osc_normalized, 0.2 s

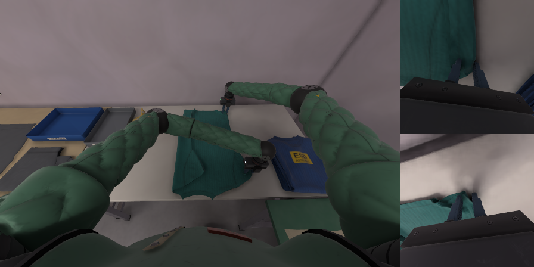R 1000 -207 14, 0 6 -100, 1 -100 -6, 23. L 474 -278 15, 0 6 -100, 2 -100 -6, 28. Base. Head 0 49. Camera 143 -4 725, 65 0 -76, 0 -100 0

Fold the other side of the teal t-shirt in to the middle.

[0.001, 0.012, 0.003, 0.000, 0.000, 0.000, 0.63, 0.004, 0.014, 0.000, -0.004, -0.005, 0.000, 0.54, 0.000, 0.000, 0.000, 0.000, 0.000]
